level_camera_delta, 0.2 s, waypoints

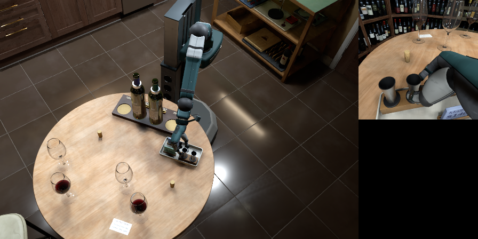R 83 1386 792, 39 79 -48, -77 0 -63, 8, tips 15 30 124, 15 63 126, 6 43 74. Base. Camera 1451, 4 81 58, 100 -4 0

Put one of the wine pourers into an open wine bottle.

R500500500500500500492t502516495i503484494m500500496 B500500500
